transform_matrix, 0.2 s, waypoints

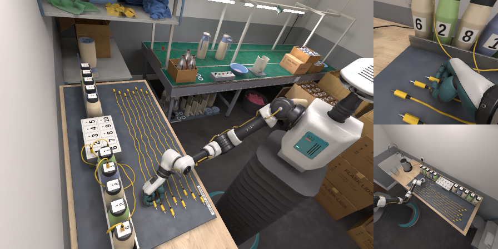R 593 -332 8, 18 46 -87, 94 -34 1, 0, tips 20 35 105, 19 56 106, 7 44 70, -10 40 63, -21 39 56. Base. Camera 874 -113 870, -62 -39 -68, -68 71 21
matrix: 0.289 0.941 0.176 0.593 0.823 -0.339 0.456 -0.332 0.488 0.013 -0.872 0.008; gripper: 0.000; thumb: 0.020 0.035 0.105; index: 0.019 0.056 0.106; middle: 0.007 0.044 0.070; ring: -0.010 0.040 0.063; little: -0.021 0.039 0.056
base: 0.000 0.000 0.000

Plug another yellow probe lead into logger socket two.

matrix: 0.297 0.941 0.164 0.591 0.821 -0.339 0.460 -0.331 0.488 -0.002 -0.873 -0.002; thumb: 0.020 0.047 0.099; index: 0.021 0.046 0.100; middle: 0.007 0.044 0.068; ring: -0.010 0.040 0.060; little: -0.020 0.040 0.055
